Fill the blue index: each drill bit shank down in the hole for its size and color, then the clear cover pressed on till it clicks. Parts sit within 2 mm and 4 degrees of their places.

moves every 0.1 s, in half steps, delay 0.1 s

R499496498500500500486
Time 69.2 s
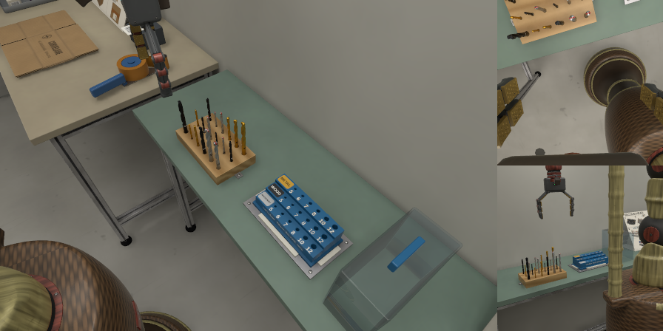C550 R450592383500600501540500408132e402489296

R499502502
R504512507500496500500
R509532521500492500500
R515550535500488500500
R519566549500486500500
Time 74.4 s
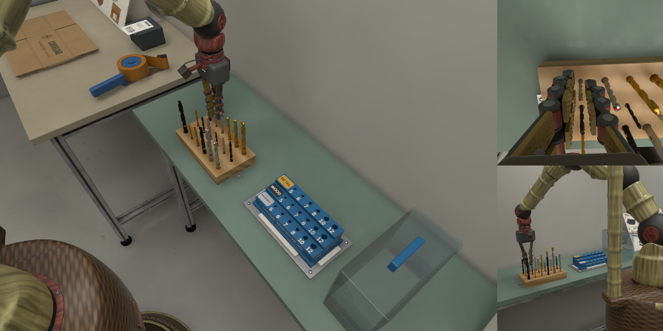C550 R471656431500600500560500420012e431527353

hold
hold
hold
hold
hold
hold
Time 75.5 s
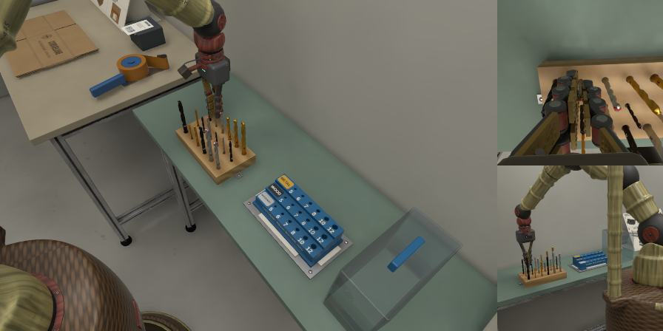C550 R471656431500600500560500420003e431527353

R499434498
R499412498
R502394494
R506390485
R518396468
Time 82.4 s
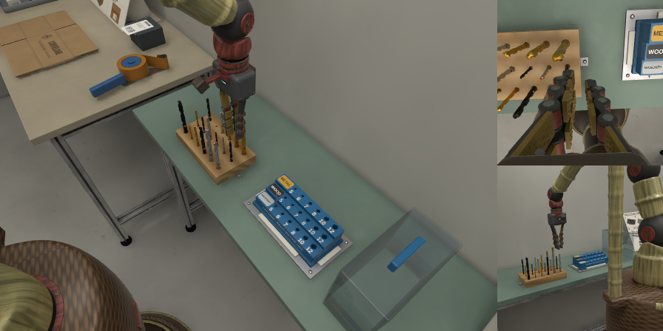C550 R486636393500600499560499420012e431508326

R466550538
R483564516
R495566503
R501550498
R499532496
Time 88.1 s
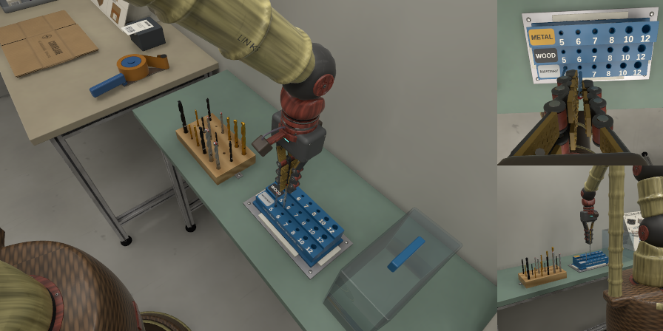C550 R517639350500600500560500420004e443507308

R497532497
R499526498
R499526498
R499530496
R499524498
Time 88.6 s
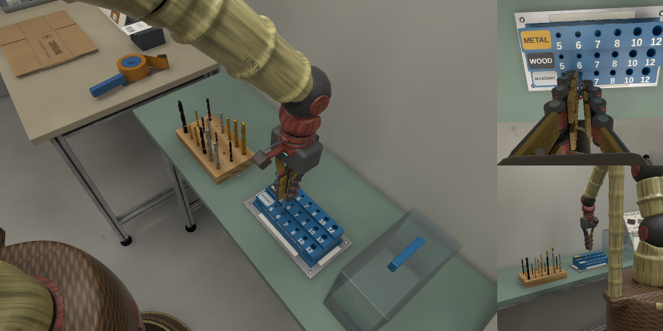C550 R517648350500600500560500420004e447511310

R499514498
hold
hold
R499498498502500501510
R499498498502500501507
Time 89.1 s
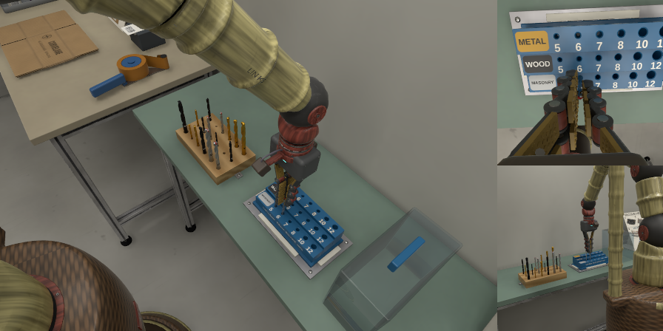C550 R517652350500600500560500420004e448512311

hold
hold
hold
hold
hold
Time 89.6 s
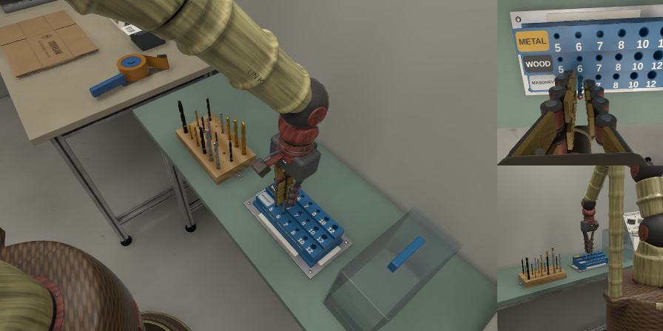C550 R517652350500600500560500420013e449512311

hold
R499482496
R499466498
R498446501
R491438508
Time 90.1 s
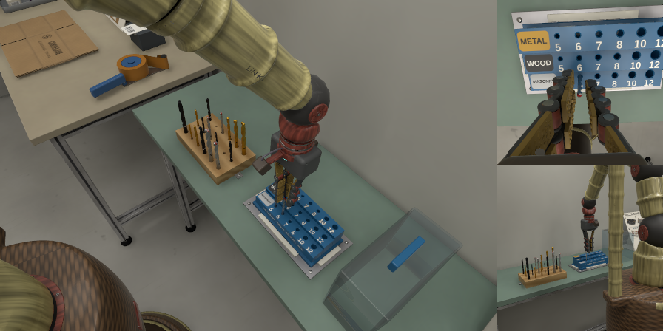C550 R517649350500600501560500420013e447511310

R481436530
R467442557
R454454581
R449464592
R446470597
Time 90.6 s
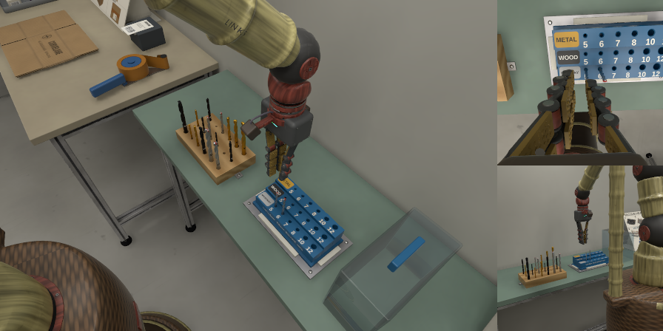C550 R511635361500600500560500420013e439506312

R444474596500500500500
R444478594
R444482594
R444484596
R443486598
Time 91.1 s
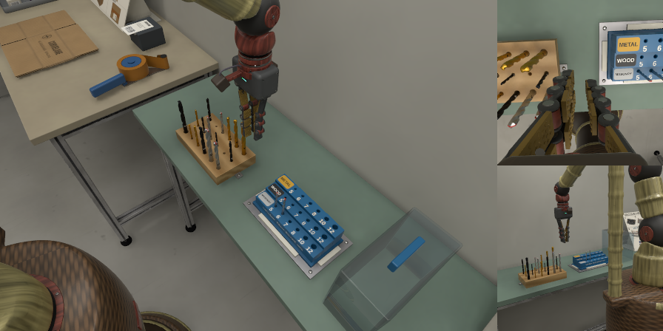C550 R497629386501600499560499420013e433506322

R443492598
R445500599
R446512595
R448526589
R458548569
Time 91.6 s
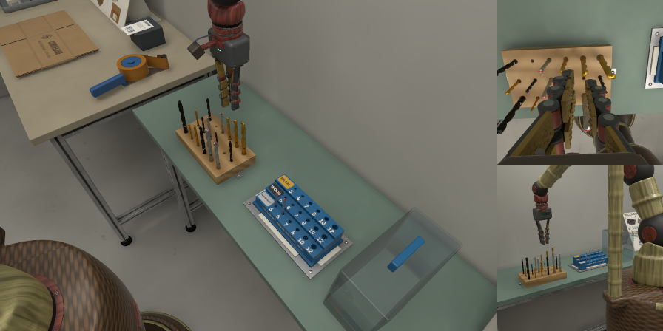C550 R483629412501600499560499420013e430511335

R470566548
R486574521
R495568505
R499550496
R500532494
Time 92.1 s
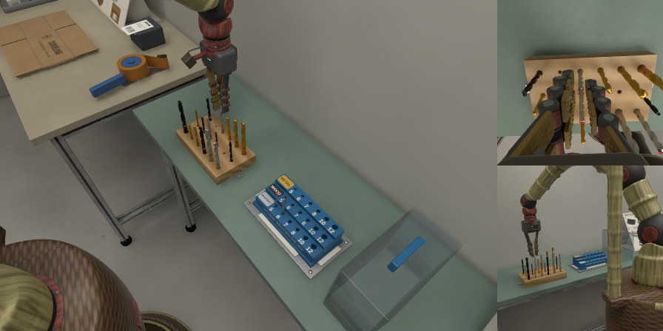C550 R476645424500600499560499420013e431521346

R499512496
hold
hold
hold
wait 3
R499496498500500500487
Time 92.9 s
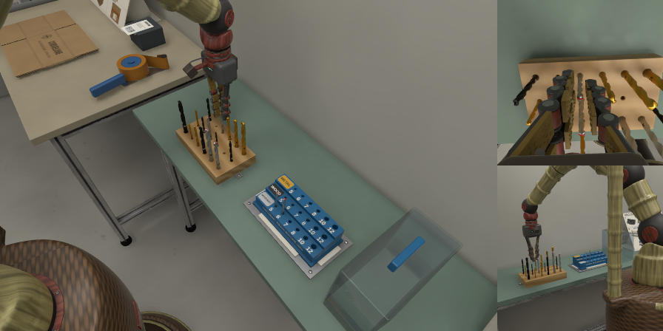C550 R476650423500600500560500420013e432523347

hold
hold
hold
hold
hold
hold
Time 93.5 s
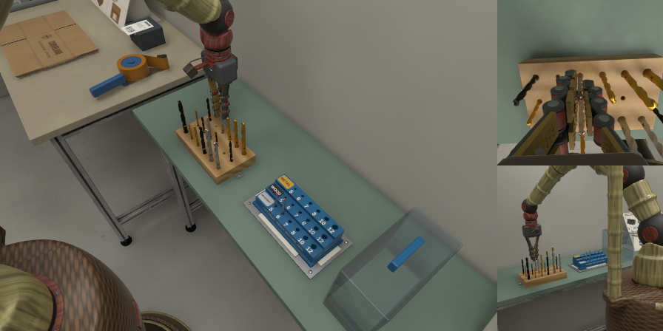C550 R476650424500600500560500420006e432523347

hold
hold
hold
R499482498
R499462498
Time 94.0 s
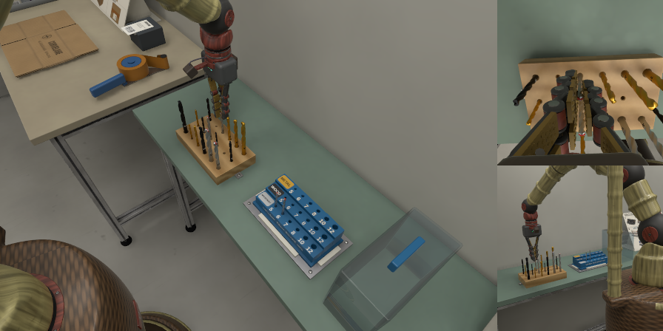C550 R476650424500600500560500420005e432523347

R499430498
R499404496
R502386492
R507382483
R518388468
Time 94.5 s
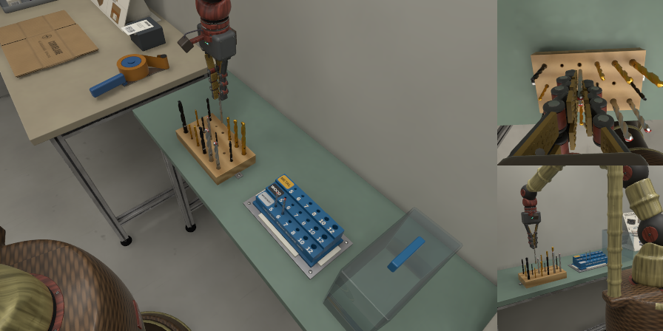C550 R477629423501600501560500420005e428515341

R529400448
R542420427
R548440410
R553462401
R556478397
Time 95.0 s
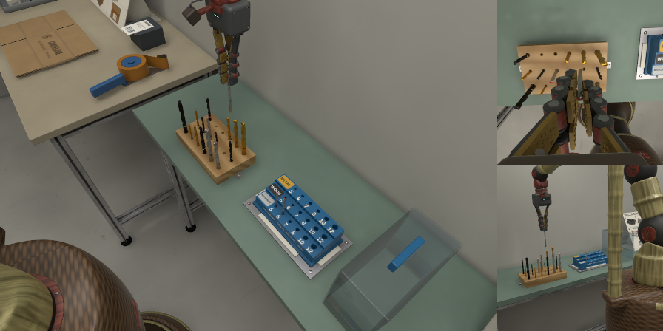C550 R486609407500600501560501420005e427505328

R557490395
R559496394
R557500394
R557502394
R557506396
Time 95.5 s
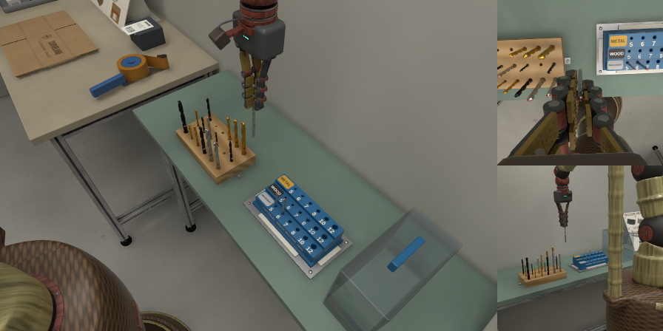C550 R501608381500600501560501420005e429500315

R557510395
R556520397
R554528399
R550544406
R544558417
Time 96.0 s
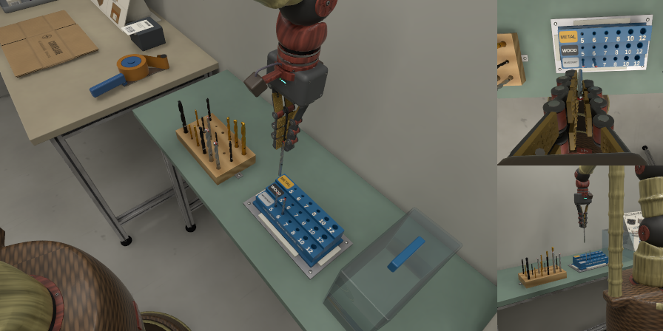C550 R515613355500600501560501420005e433500306

R531566440
R517566463
R505552483
R500532494
R498512499
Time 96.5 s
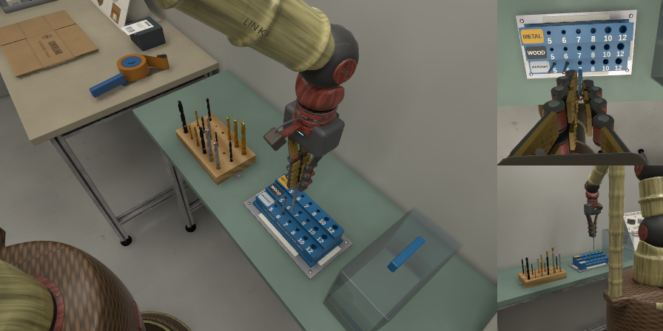C550 R521629345500600500560500420005e441504304

hold
hold
hold
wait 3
R499514498
R499532496
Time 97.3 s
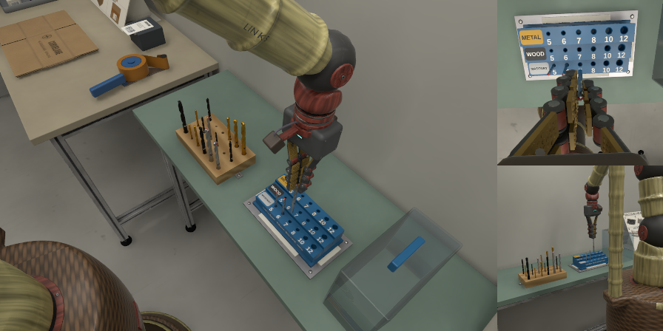C550 R521630345500600500560500420005e441505304

R499548496
R499548498
R499540498
R497528497
R497526497
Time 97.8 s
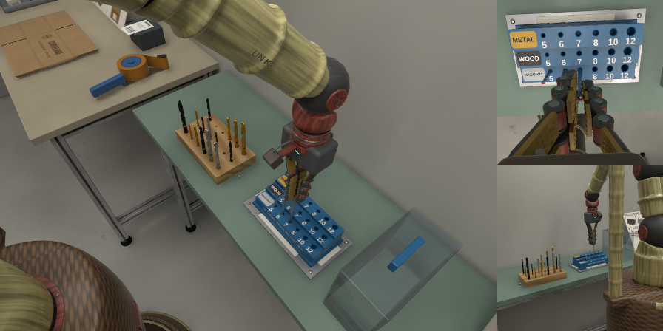C550 R521641345500600500560500420005e446509307

R497528497
R499524498
R499514498
Re520502510
R499498498
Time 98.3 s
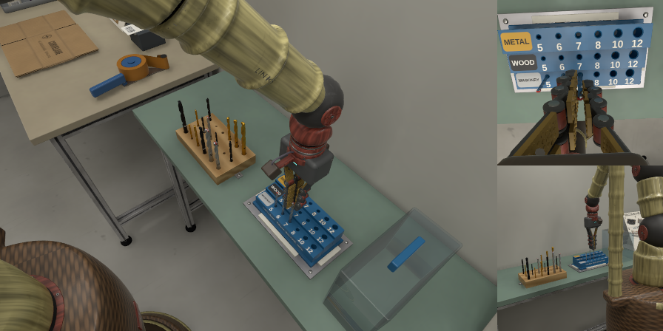C550 R521648345500600500560500420005e448511308

hold
hold
R499498498502500501510
R499498498502500501508
hold
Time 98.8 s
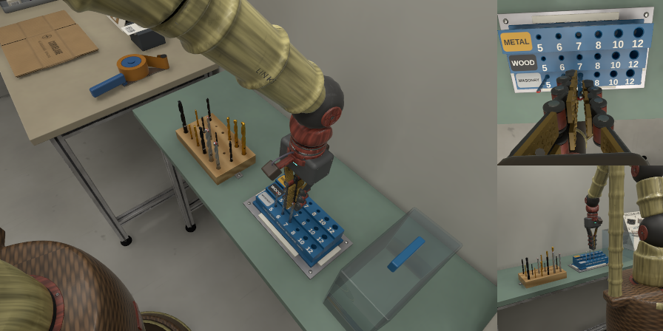C550 R521648345500600500560500420005e449511308

hold
hold
hold
R499496496
hold
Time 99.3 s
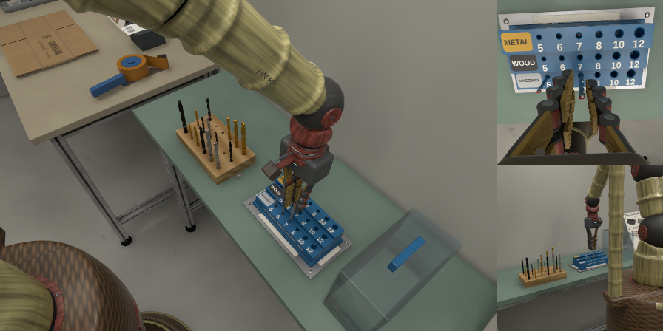C550 R521648345500600500560500420014e449511308

hold
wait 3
R499482498
R499464498
R498442501
R490432507
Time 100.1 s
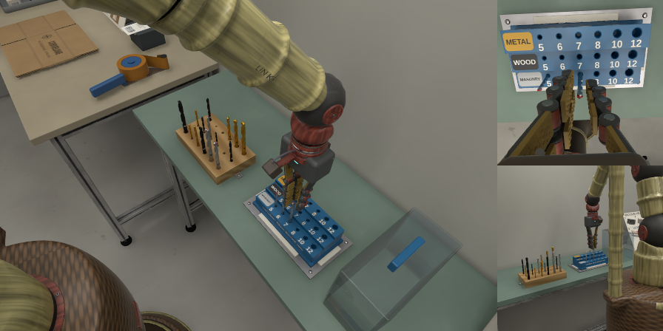C550 R521645345500600500560500420014e448509307

R474434532
R455446556
R439468576
R434480587
R428492592
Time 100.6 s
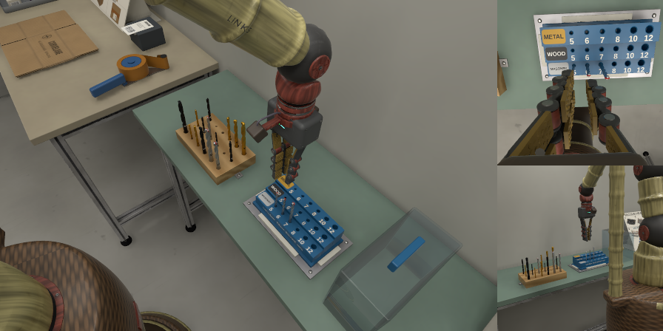C550 R513631355501600500560500420014e439504308

R428494592
R428498592
R428498592
R428500592
R429502590
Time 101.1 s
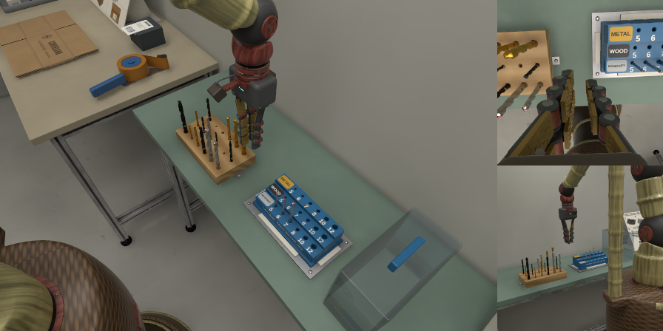C550 R495631380501600500560499420014e432504318

R429504590
R428508592
R429512590
R434518587500500500500
R441526575
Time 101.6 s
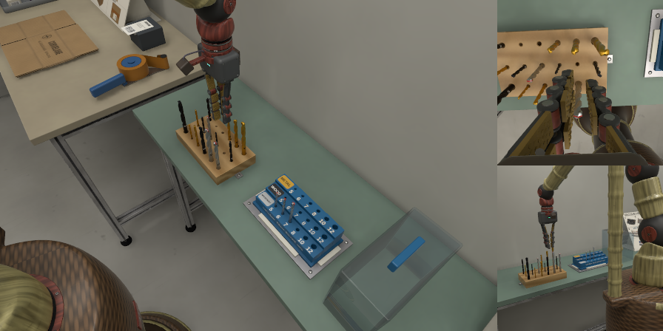C550 R477633404500600500560500420014e427508330

R455536558
R472546532
R489552509
R499544498
R501530496
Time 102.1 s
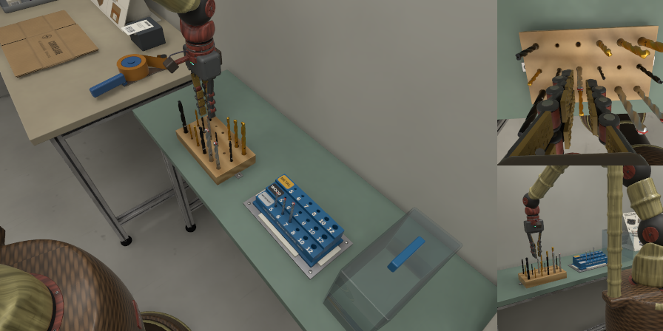C550 R467644417500600499560499420014e426515341

R499512498
hold
R499496498
hold
hold
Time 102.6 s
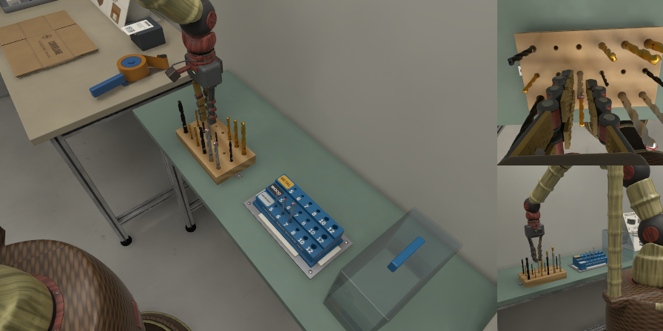C550 R467648417500600500560500420014e426516342

hold
hold
hold
R497496497502500501486
hold
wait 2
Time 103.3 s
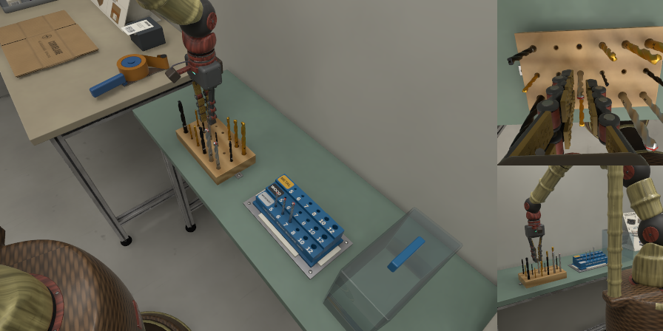C550 R467648417500600500560500420014e426516342

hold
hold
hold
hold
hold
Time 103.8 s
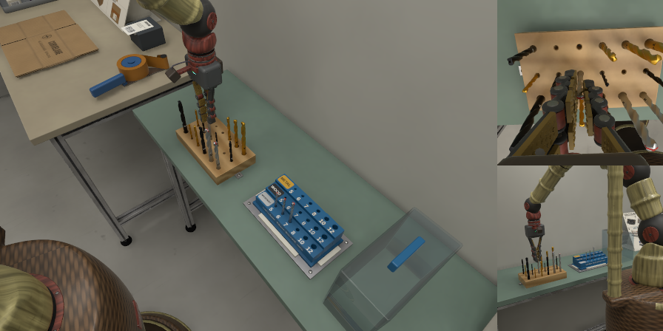C550 R467648417500600500560500420007e426516342

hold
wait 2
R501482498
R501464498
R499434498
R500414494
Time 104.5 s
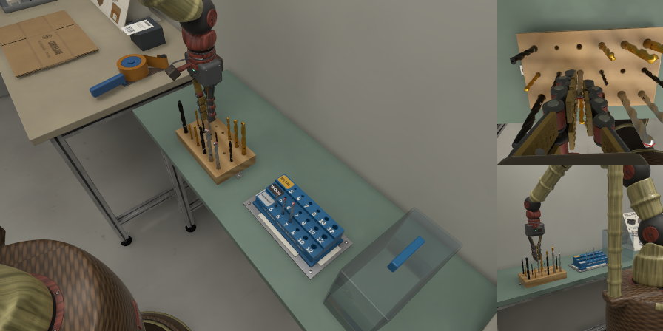C550 R468645417500600500560500420006e426515341

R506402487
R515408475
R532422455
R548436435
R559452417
